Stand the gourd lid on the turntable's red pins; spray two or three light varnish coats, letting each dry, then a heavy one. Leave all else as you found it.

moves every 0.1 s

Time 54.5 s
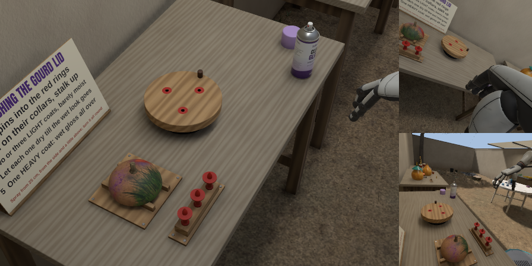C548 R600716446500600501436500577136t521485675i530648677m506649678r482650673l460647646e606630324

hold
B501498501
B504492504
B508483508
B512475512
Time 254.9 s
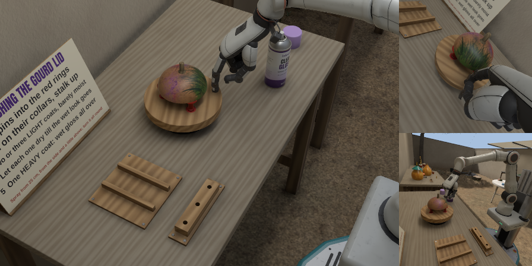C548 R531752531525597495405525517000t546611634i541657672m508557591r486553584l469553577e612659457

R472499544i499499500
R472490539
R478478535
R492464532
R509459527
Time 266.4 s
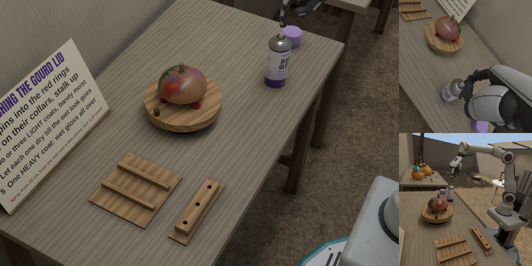C548 R579719559526597495405526517000t546611634i541656672m508557591r486553584l469553577e624658463

hold
hold
hold
hold
hold
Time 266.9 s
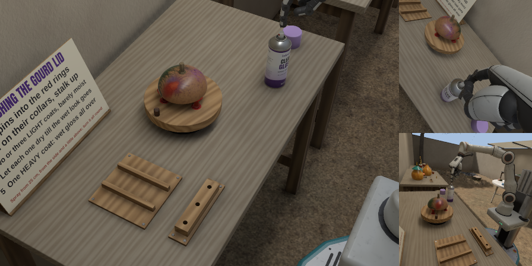C548 R579719559526597495405526517000t546611634i541656672m508557591r486553584l469553577e624658463

hold
hold
hold
hold
hold
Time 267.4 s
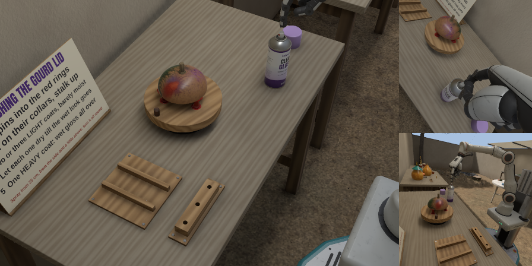C548 R579719559526597495405526517000t546611634i541656672m508557591r486553584l469553577e624658463

hold
hold
hold
hold
hold
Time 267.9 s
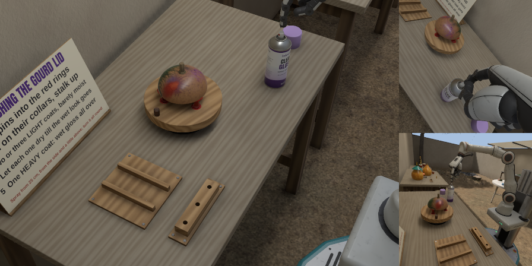C548 R579719559526597495405526517000t546611634i541656672m508557591r486553584l469553577e624658463

hold
hold
hold
hold
hold
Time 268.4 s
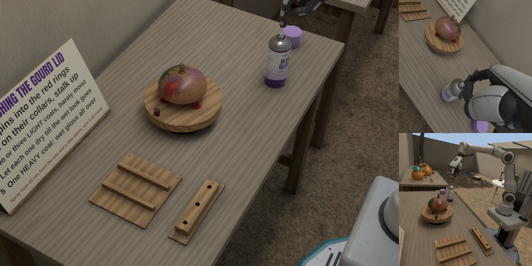C548 R579719559526597495405526517000t546611634i541656672m508557591r486553584l469553577e624658463

hold
hold
hold
hold
hold
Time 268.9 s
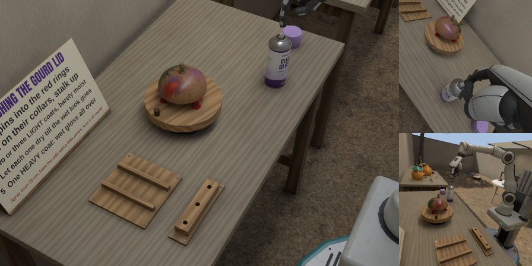C548 R579719559526597495405526517000t546611634i541656672m508557591r486553584l469553577e624658463

hold
hold
hold
hold
hold
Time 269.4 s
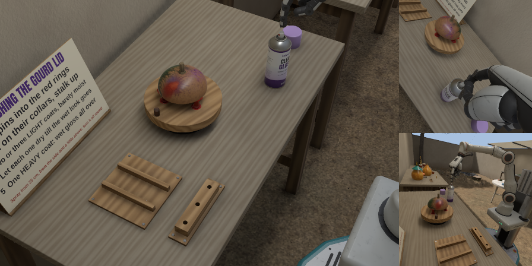C548 R579719559526597495405526517000t546611634i541656672m508557591r486553584l469553577e624658463

hold
hold
hold
hold
hold
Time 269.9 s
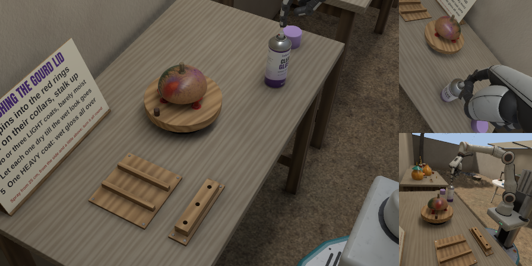C548 R579719559526597495405526517000t546611634i541656672m508557591r486553584l469553577e624658463

hold
hold
hold
hold
hold
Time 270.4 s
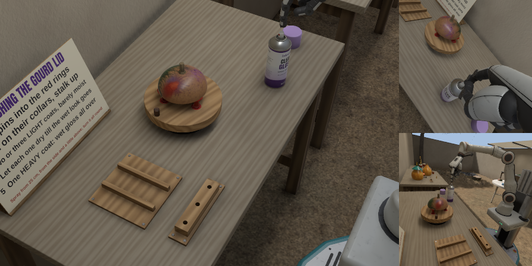C548 R579719559526597495405526517000t546611634i541656672m508557591r486553584l469553577e624658463

hold
hold
hold
hold
hold
